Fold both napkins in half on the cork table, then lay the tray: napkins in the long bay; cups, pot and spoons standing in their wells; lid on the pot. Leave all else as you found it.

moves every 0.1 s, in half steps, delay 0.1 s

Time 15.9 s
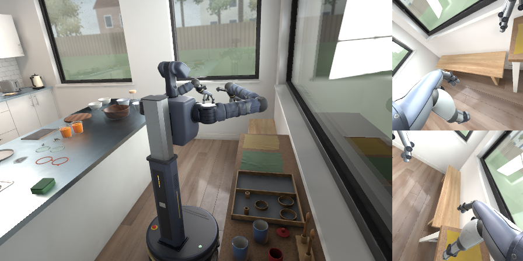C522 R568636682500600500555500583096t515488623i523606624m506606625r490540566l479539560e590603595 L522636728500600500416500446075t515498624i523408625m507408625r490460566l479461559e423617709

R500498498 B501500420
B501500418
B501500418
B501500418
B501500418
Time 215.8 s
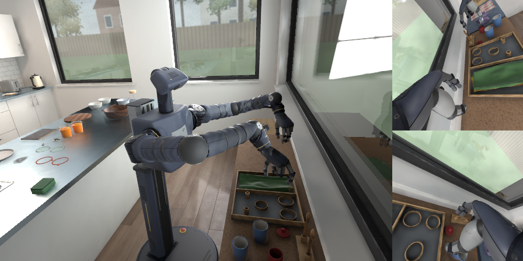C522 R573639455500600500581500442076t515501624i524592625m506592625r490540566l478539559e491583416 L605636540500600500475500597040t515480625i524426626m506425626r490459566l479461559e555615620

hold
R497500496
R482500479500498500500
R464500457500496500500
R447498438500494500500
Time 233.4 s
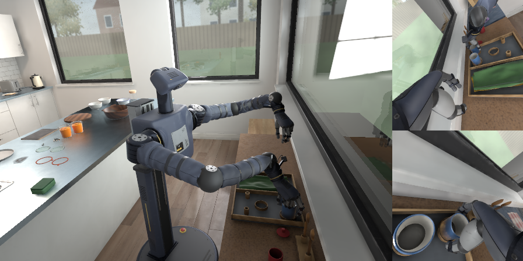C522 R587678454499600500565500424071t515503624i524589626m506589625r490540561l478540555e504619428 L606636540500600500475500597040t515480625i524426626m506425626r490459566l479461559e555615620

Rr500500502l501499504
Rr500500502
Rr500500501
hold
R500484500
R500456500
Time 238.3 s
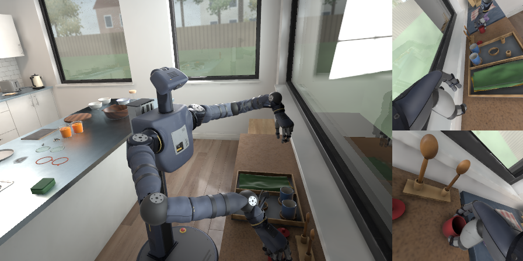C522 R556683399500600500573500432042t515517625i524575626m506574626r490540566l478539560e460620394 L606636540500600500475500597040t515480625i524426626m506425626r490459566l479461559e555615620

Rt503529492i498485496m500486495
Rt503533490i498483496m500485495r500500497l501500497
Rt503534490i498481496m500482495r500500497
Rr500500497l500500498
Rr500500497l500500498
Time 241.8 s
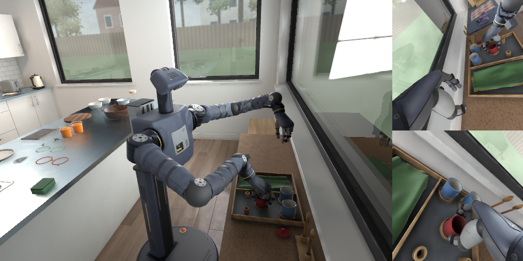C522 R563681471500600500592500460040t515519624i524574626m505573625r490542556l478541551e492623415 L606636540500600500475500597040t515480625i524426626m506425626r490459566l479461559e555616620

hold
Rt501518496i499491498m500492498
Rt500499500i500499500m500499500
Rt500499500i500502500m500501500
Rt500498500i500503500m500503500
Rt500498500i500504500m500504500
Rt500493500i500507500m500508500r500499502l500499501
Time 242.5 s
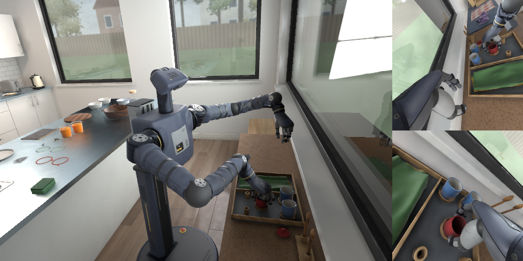C522 R563681471500600500591500460045t515516624i524576626m505575625r490542556l478541551e492624416 L606636540500600500475500597040t515480625i524426626m506425626r490459566l479461559e555616620

Rt500492500i500508500m500508500r500497503l501497503
Rt500495500i500505500m501506500r500499506l501498505
Rr500499504l500499503
Rr500500503l500500502
Rr500500502l500500502
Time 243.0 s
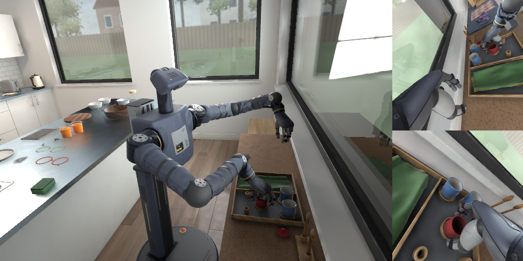C522 R563681471500600500591500460060t515509624i524584626m506584625r490540561l479539555e492624416 L606636540500600500475500597040t515480625i524426626m506425626r490459566l479461559e555616620

Rr500500502
Rr500500502l501500502
Rr500500502l501500502
Rr500500502
R500484500
R500454500r500500501l500500501e503472495
R500424498e505454493
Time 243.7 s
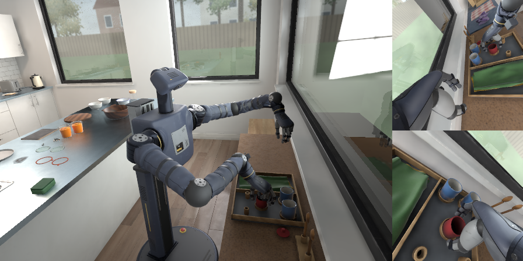C522 R563677471500600501591500460061t515509624i524584626m506584625r490540566l479539559e493621415 L606636540500600500475500597040t515480625i524426626m506425626r490459566l479461559e555615620

R498404498e505444493
R502396489500506500500
R507400472500514500500
R513420455500524502500t500505500i500496500m500495500
R518450440500532502500
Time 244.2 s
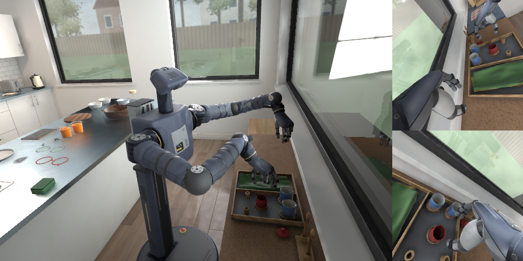C522 R564653467501600501588500453060t515509624i524584626m506584625r490540566l479539560e493610414 L606636540500600500475500597040t515480625i524426626m506425626r490459566l479461559e555615620

R521474432500536500500t500505500i500496500m500495500
R521490430498536500500t500504500i500495500m500496500e497488496
R521496430498536500500i500498500m500498500e497490496
R521498430500538500500t501514498i499493499m500493498r500500498l500501498e500494500
R519498430500538500500t500503500i500497500m500498500r500501500l500501500
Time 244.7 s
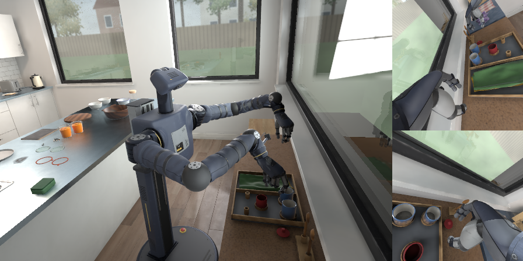C522 R569648449500600501568500426047t515516624i524578626m506577625r490540566l479539560e492605413 L606636540500600500475500597040t515480625i524426626m506425626r490459566l479461559e555615620

R519500430498536500500t500499500i501500500m500501500r500500501
R521500432498536500500t499494501i501503500m500503501r500500501l500500501
R521498432498536500500i500502500
R521498432498536500500
R519498430500538498500
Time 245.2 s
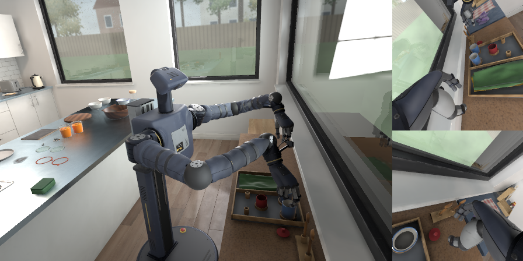C522 R575647430499600500539500408045t515517625i524577625m506577625r490540566l478540560e494605414 L606636540500600500475500597040t515480625i524426626m506425626r490459566l479461559e555615620

R519498430500536498500
R521498430498536500500
R521498430498536500500
R521498432498536500500
R519498434500536498500
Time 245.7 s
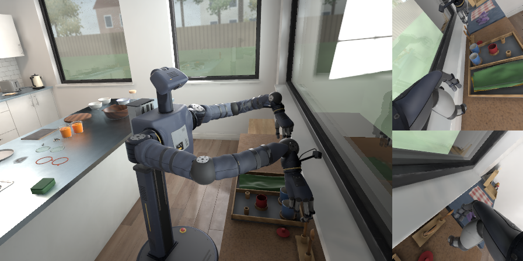C522 R580647410499600500505500400045t515517625i524577626m506577625r490540566l478540560e499605420 L606636540500600500475500597040t515480625i524426626m506425626r490459566l479461559e555615620

R518498440500532498500
R513498455498524500500
R507498481
hold
hold
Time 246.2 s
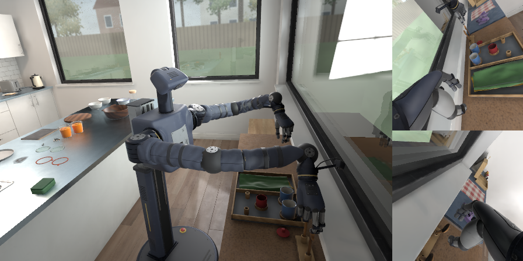C522 R584647399499600500484500401045t515517625i524577626m506577625r490540566l478540560e507603433 L606636540500600500475500597040t515480625i524426626m506425626r490459566l479461559e555615620

hold
R500520498500500498500
R500540498
R500550498500500498500
R500552498
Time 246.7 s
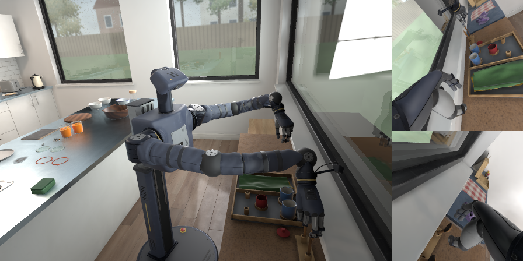C522 R584652399500600500484500401045t515517625i524577626m506577625r490540566l478540560e507605432 L606636540500600500475500597040t515480625i524426626m506425626r490459566l479461559e555615620

R498554500
R500552500
R500550500e501518506
R500544500
R498526500
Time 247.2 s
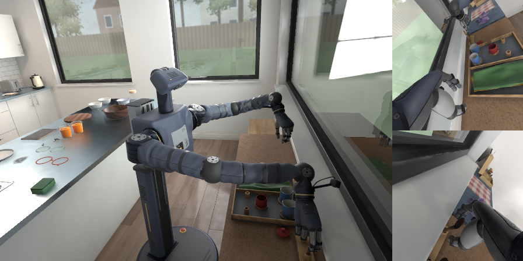C522 R584666399500600500484500401045t515517625i524577626m506577625r490540566l478540560e507612432 L606636540500600500475500597040t515480625i524426626m506425626r490459566l479461559e555615620

hold
hold
Rt500505500i500496500m500496500
Rt500513500i500488500m500488500
R500500500t500513500i500488500m500488500
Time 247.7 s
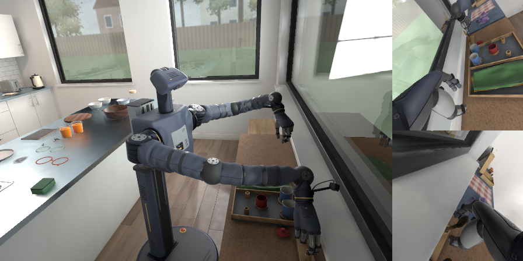C522 R583669399501600500484500401041t515519625i524575626m506574625r490540566l478540560e507614432 L606636540500600500475500597040t515480625i524426626m506425626r490459566l479461559e555615620

Rt500503500i500498500m500499500
R500500500t500506498i500497499m500497499r500500498l501500498
Rt500500499i500498500m500499500r499500500l501500500
Rt500505499i500495499m500495499r500500499l500500499
Rr500500497l500500498
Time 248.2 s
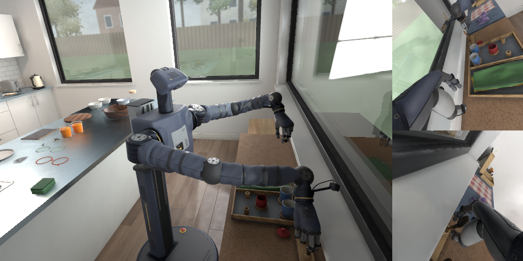C522 R584669399501600500484500401020t515530624i524564625m506565625r490540565l479540559e507614433 L606636540500600500475500597040t515480625i524426626m506425626r490459566l479461559e555615620

hold
Rt500499501i500500501m500499501r500500502l500499502
Rt500499500m500500501r500500503l500500502
Rt500499501l500500502
hold
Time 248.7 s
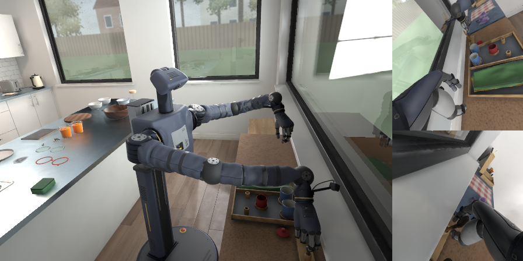C522 R584669399501600500484500401017t515531624i524563626m506563625r490540566l478539559e507614433 L606636540500600500475500597040t515480625i524426626m506425626r490459566l479461559e555615620

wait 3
Rt500506500i500494500m500495500
hold
Rt500506500i500494500m500495500
Rt500505500i500493500m500495500
Rt500501500i500496500m500495500
Ri500499499m500494500
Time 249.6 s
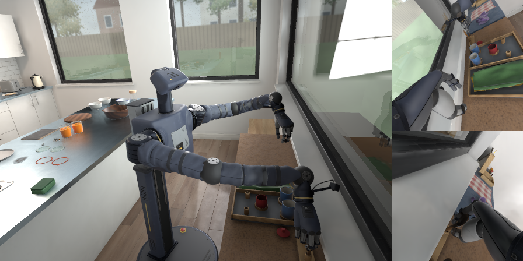C522 R584669399501600500484500401005t515537625i524557626m506557626r490540566l478539559e507614433 L606636540500600500475500597040t515480625i524426626m506425626r490459566l479461559e555615620

Rt501505499i499496499m500499500
Rt501510497i499494498m500499498r500500498l501500499
Rt501508498m500500499r500500497l501500497
hold
R500486500r500500497
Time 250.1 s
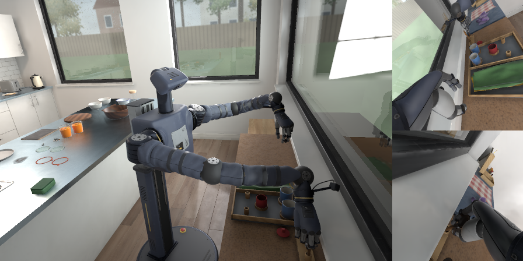C522 R584669399501600500484500401001t514538625i525554626m506553624r490540564l479539558e507614433 L606636540500600500475500597040t515480625i524426626m506425626r490459566l479461559e555615620

R500460500t503506498l500501498
R496438511500496500500
R488434535500490500500t503507498m500499499r500501498l500501498
R478448561500482500500
R467474583500476500500i498495498
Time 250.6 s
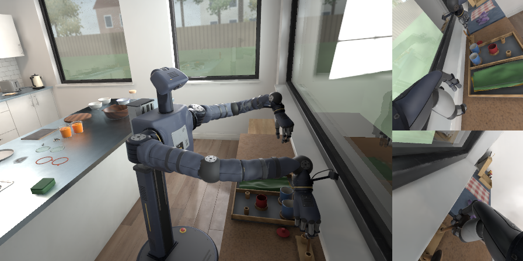C522 R583657402501600499487500401001t514538624i525554626m507553625r490540561l479540555e504609427 L606636540500600500475500597040t515480625i524426626m506425626r490459566l479461559e555615620

R461492596500472500500r500501499e468500457
R462498600502472502500e477498471
R462498600502472502500e487502484
R462498602502470502500e492490489
R462498602500470502500e498466498 Le502506498
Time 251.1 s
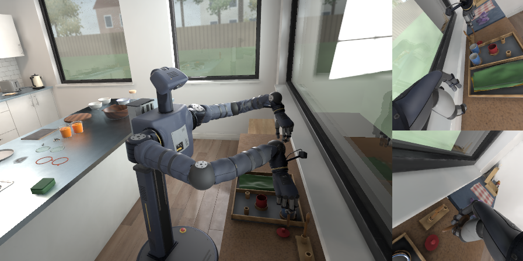C522 R573654427501600499512499401001t514538624i524555626m507553624r490542559l479541554e497608417 L606636540500600500475500597040t515480625i524426626m506425626r490459566l479461559e555615620

R462498602500472502500e503446506
R462496602502472502500e508450513
R462498602502472502500e513474518
R462498602502472502500e516492520
R464498601500470502500e519480527
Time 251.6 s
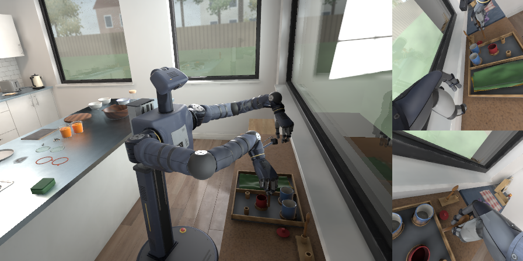C522 R563653454501600500538499407001t514538624i524555626m507553624r490542559l479541554e498598419 L605636540500600500475500597040t515480625i524426626m506425626r490459566l479461559e555615620

R464498599500472500500e522468537
R462498600500472500500e523474539
R463496595502472502500
R468496585502476502500
R478498561500482500500
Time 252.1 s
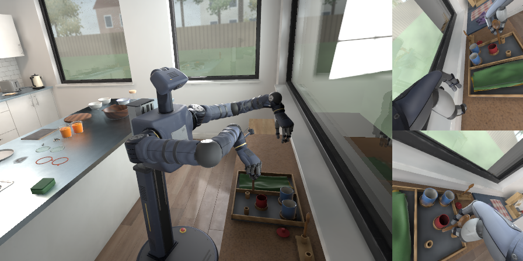C522 R553652481501600500561499421001t514538624i524555626m507553624r490542559l479541554e504593429 L605636540500600500475500597040t515480625i524426626m506425626r490459566l479461559e555616620

R491500528
hold
R500500498502500502500
hold
Rt504507498i499494498
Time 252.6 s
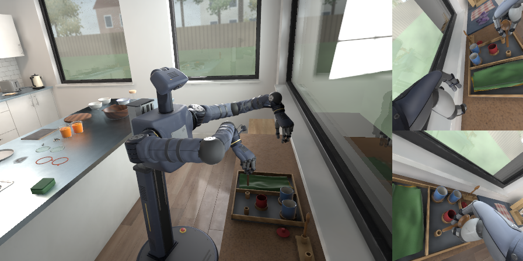C522 R550652489501600500567500426001t514538624i524555626m507553624r490542559l479541554e506594432 L606636540500600500475500597040t515480625i524426626m506425626r490459566l479461559e555616620

R500510500
R498528498
R498540498
R498538498
R498530500t503505499
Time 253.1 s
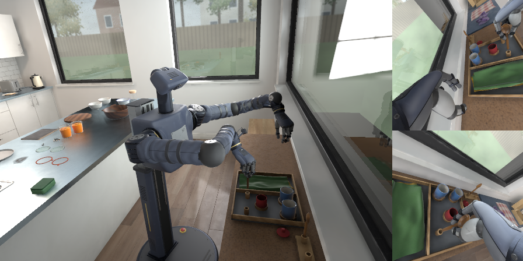C522 R550657489500600501567500426001t515538624i525555626m507553624r490542559l479541554e507597432 L606636540500600500475500597040t515480625i524426626m506425626r490459566l479461559e555616620

R498520500
R500514500r500500501
R500514498l500500501
R500518500e503504506
R500520500e503506506
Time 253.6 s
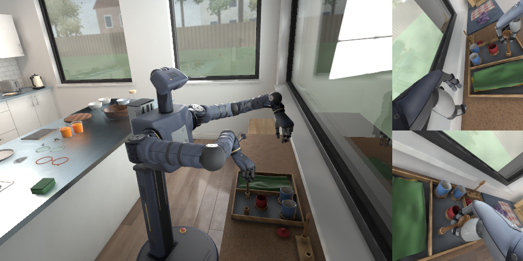C522 R550663489500600501567500426001t515538625i525555626m507553624r490542560l479541554e507600432 L606636540500600500475500597040t515480625i524426626m506425626r490459566l479461559e555616620

R500524500e503512506
R498530500e503516504
R500524500
hold
hold
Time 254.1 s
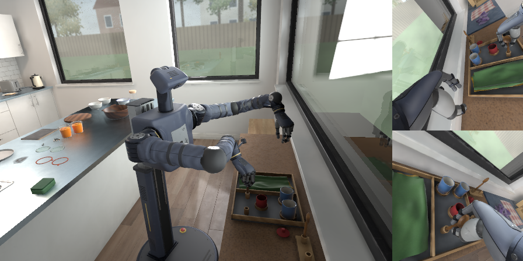C522 R550670489500600501567500426001t515538625i525555626m507553624r490542560l478541555e508603433 L606636540500600500475500597040t515480625i524426626m506425626r490459566l479461559e554615620

Rt502506498m500501500
R500500498
Rt501503499i499497499
Rt500500501i500499500m500499500
Rt500498500i500502500m500501500
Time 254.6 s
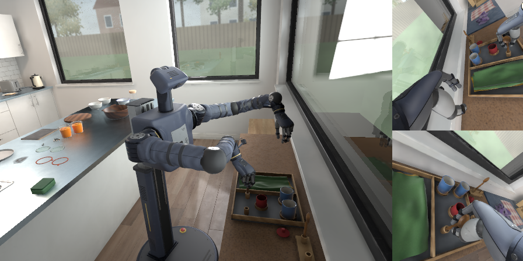C522 R550670489500600501567500426001t515538625i525555626m507553624r490542560l478541555e507603433 L606636540500600500475500597040t515480625i524426626m506425626r490459566l479461559e554615620

Rt501497500i500503500m500503500
Rt501496499i500504499m500504500
Rt500493500i500508500m500508501r500500501l500500501
Rt500486500i500515500m500516501r500499503l500500502
Rt500484500i499517500m500519501r500498503
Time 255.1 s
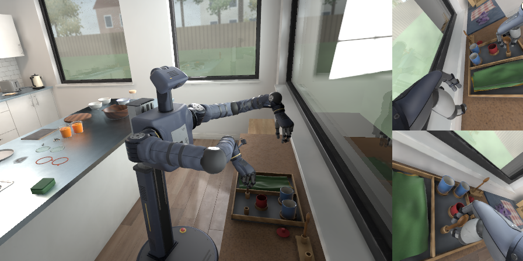C522 R550670489500600501567500426011t515533625i525559625m507558624r490542561l478541555e507603433 L606636540500600500475500597040t515480625i524426626m506425626r490459566l479461559e554615620

Rr500499503l500500502
hold
Rr500500502
Rl501499502
hold
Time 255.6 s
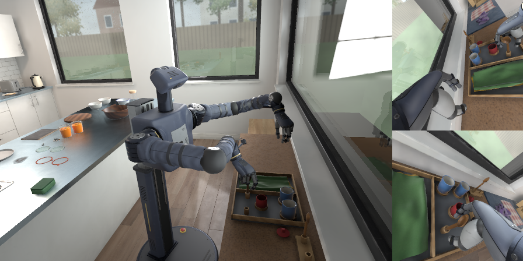C522 R550670489500600501567500426044t515517625i524576625m507577625r490540565l478541558e507603433 L606636540500600500475500597040t515480625i524426626m506425626r490459566l479461559e554615620

hold
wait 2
R498470500
R500438500
R500412498
R505404491500504500500e489428496
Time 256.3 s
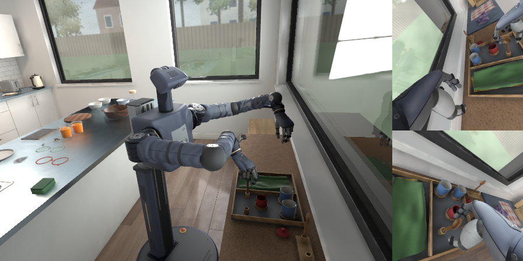C522 R550661489500600501567500426045t515517625i524576625m507577625r490540566l479540559e507600432 L606636540500600500475500597040t515480625i524426626m506425626r490459566l479461559e554615620

R522428462500514500500e482424489
R539460429500526500500e481460481
R549484408500534500500e481490473
R552496402500536500500
R552500402500534500500
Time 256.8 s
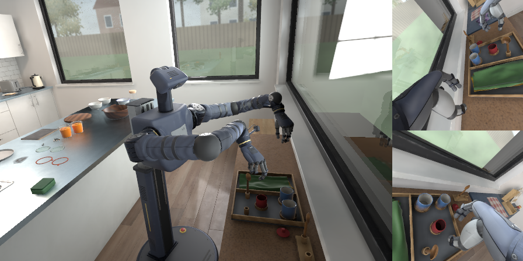C522 R559647473501600501551500414045t515517625i524576625m507577625r490540566l479540559e503588428 L606636540500600500475500597040t515480625i524426626m506425626r490459566l479461559e554615620

R553498404498534500500
R553498406498536500500
R553500406500536500500e503504504
R553500404500534500500
R553496404498534498500
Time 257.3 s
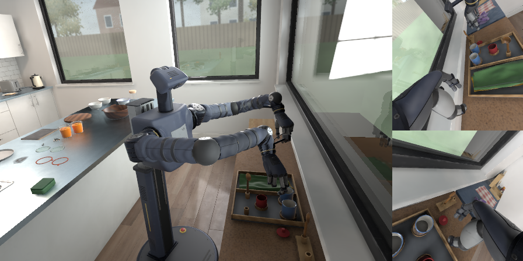C522 R573647446500600501520501402045t515517625i524576625m507577625r490540566l479540559e502590426 L606636540500600500475500597040t515480625i524426626m506425626r490459566l479461559e554615620

R551498406498536498500
R551500408500534498500
R545500421500530498500
R538498435498524498500
R525500455498516500500
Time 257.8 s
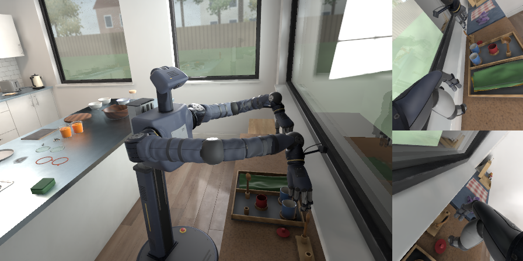C522 R587647421500600501487501401045t515517625i524576625m507577625r490540566l479540559e509596438 L606636540500600500475500597040t515480625i524426626m506425626r490459566l479461559e555615620

hold
R502500498
R500500500498500498500
hold
hold
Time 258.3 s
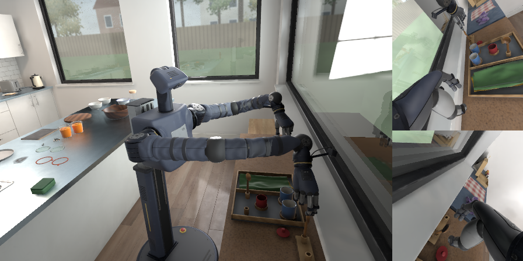C522 R588647418500600500484500401045t515517625i524576625m507577625r490540566l479540559e511597442 L605636540500600500475500597040t515480625i524426626m506425626r490459566l479461559e555615620

hold
hold
hold
hold
R500520500
R500540500
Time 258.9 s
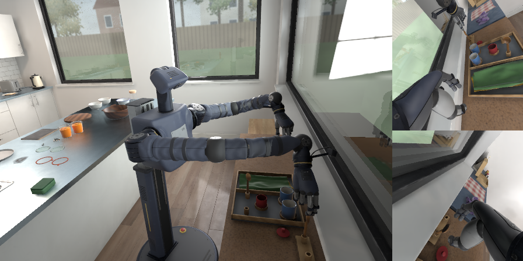C522 R589647418500600500484500401045t515517625i524576625m507577625r490540566l479540559e511597442 L606636540500600500475500597040t515480625i524426626m506425626r490459566l479461559e555615620

R500550498
R500552498
R500554500
R500552500
R500548500
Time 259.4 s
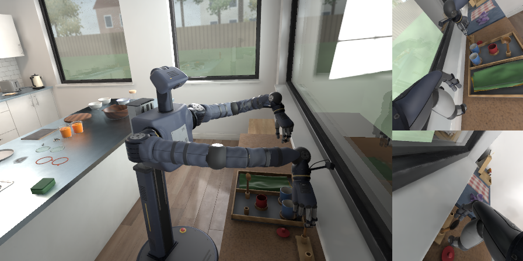C522 R589661418500600500484500401045t515517625i524576625m507577625r490540566l479540559e512605442 L606636540500600500475500597040t515480625i524426626m506425626r490459566l479461559e555615620

R500544500
R498528500
hold
hold
Rt500505500i499495500m500496500
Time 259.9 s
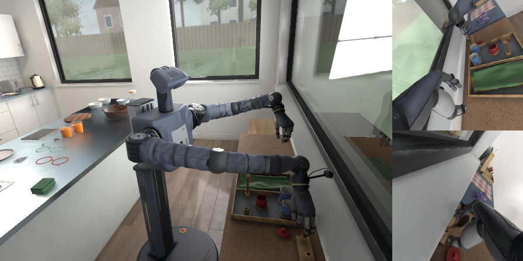C522 R588669418500600500484500401045t515517625i524576625m507577625r490540566l479540559e512610443 L606636540500600500475500597040t515480625i524426626m506425626r490459566l479461559e555615620

Rt500513500i499488500m500488500
Ri500488500m500488500
Rt500503500i500499500m500499500
Rt500506498i500497499m500497499r500501498l500500498
Rt500501500i500498500m500499500r499500500l500499500
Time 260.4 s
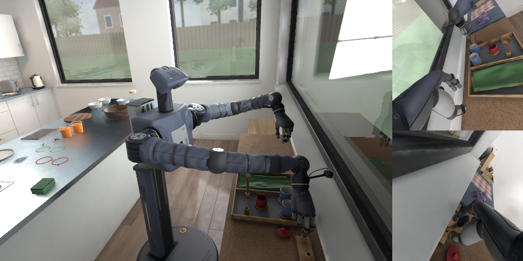C522 R588669418500600500484500401025t515527625i524567626m507568625r490540566l479540559e512610443 L606636540500600500475500597040t515480625i524426626m506425626r490459566l479461559e555615620

Rt500505499i500495499m500495499r500500499l500500499
Rt500503499r500500498l500500498
Rt500501500i500499500m500498500r500500501l500500501
Rt500501500r500500501l500500501
Rt500502500i500499500m500499500r500501499l500500499
Rt500499500i500500501r500500501l500500501
Rt500501500i500499500m500499500r500500501l501500500
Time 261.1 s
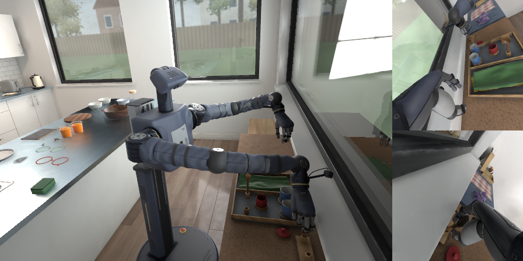C522 R588669418500600500484500401015t515533624i524562625m507563625r490541564l478539558e512610443 L606636540500600500475500597040t515480625i524426626m506425626r490459566l479461559e555615620

Rt500498501i500501500m500500501l500500502
Rr500500501l500500501
Ri500501500
hold
Rt500504500i500496500m500495500
Rt500505500m500494500
Rt500505500i500495500m500494500
Rt500505500i500495500m500494499
Rt500505500i500495500m500494499
